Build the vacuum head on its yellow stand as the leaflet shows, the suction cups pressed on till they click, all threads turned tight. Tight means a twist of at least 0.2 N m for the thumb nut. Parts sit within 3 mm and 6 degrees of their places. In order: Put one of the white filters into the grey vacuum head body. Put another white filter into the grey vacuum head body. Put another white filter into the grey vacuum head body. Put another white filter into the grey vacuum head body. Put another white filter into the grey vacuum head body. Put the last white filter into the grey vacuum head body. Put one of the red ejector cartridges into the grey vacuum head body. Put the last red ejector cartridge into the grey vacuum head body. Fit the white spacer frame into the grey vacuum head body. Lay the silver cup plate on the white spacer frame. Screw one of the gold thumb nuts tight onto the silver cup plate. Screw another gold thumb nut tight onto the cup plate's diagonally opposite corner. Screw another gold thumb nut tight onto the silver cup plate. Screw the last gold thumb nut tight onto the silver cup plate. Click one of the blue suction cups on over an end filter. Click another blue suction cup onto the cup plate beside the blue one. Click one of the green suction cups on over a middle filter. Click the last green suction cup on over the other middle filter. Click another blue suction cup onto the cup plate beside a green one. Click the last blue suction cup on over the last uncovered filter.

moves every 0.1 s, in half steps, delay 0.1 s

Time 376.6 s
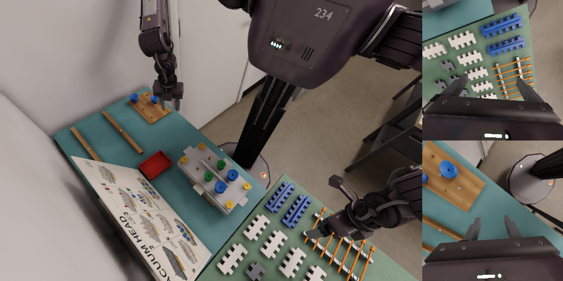C556 R470657398500600500600500496053e460552462 L597642277500600500592500540110e660541299

R434512583
R436512583
R439514577
R448518568
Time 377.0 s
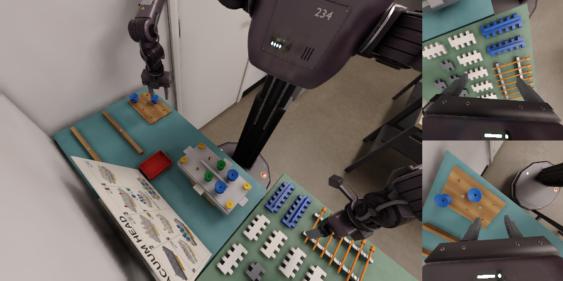C556 R455660416500600500600500496053e472550476 L597642277500600500592500540110e660541299

R463526550
R479532531e494506496 Le499500498
R491528512
R499518503
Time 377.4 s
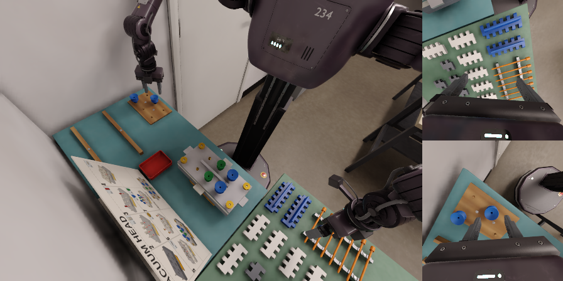C556 R446666427500600500600500496053e474549478 L597642277500600500592500540110e660541299

R503508501
hold
hold
hold
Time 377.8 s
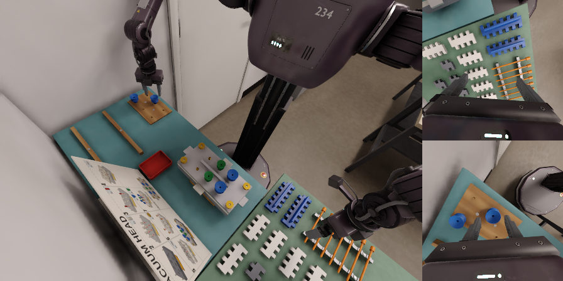C556 R445669428500600500600500496053e473550477 L597642277500600500592500540110e660541299

hold
R504498499
hold
hold
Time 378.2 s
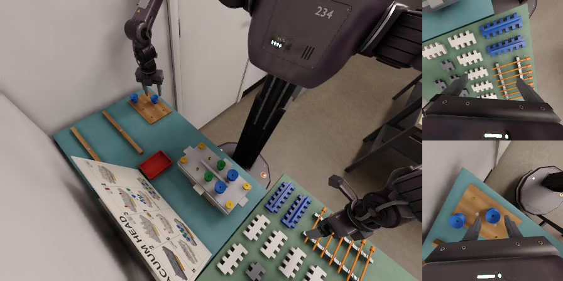C556 R446668427500600500600500496053e473550477 L597642277500600500592500540110e660541299

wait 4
R503510501
R503520501
R501528502e472496474
R500534500e467494467
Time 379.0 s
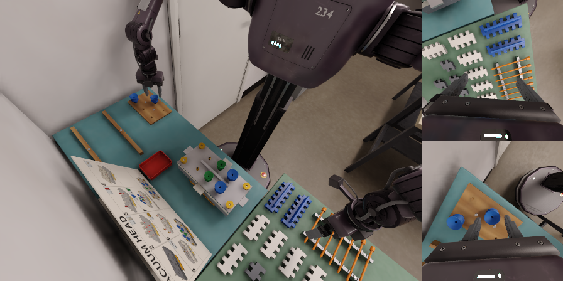C556 R446671427500600500600500496053e471550475 L597642277500600500592500540110e660541299

R503528501e475500473
R502516499e483500483
R503506501e492500490
Re496500495
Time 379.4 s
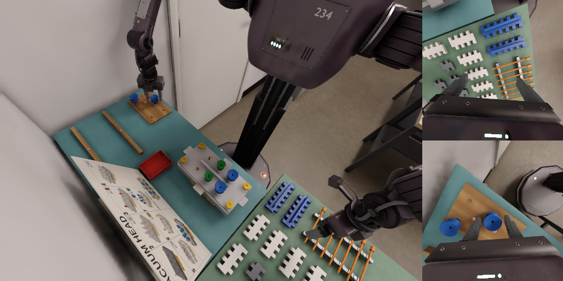C556 R446677427500600500600500496053e466549470 L597642277500600500592500540110e660541299

hold
R503498501500500500460
R503498501500500500460
R503498501500500500460
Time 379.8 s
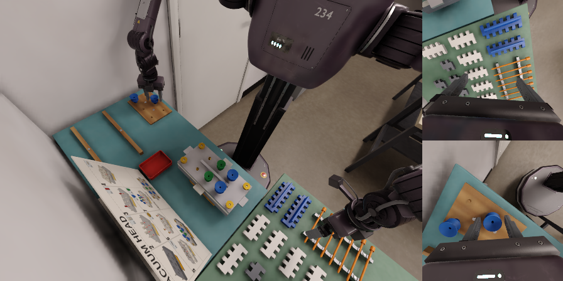C556 R446677427500600500600500496053e466549470 L597642277500600500592500540110e660541299

R501498502500500500460
R501500502500500500490
R503500501500500500490
R503496501500500500490
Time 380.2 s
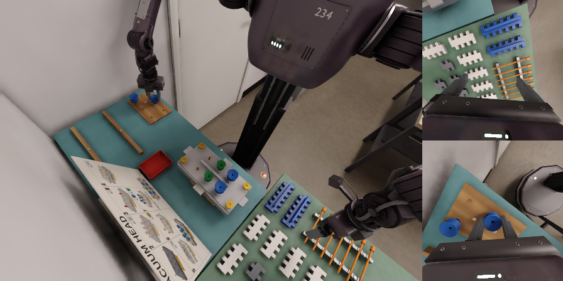C556 R446677427500600500600500496038e466549470 L597642277500600500592500540110e660541299

R503486501
R503472497
R513458478
R529448458
